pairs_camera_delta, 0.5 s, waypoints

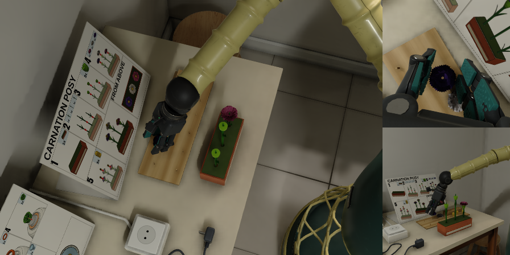R -101 37 1418, -35 54 77, -44 -82 37, 46. Base. Camera 1382, -4 -40 -92

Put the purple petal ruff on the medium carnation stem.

position x=+107 y=-7 z=-158 rotation rx=+0.5 ry=+4.8 rz=+10.4 grip=-10 | base forward=+0 left=+0 turn_left=+0.0
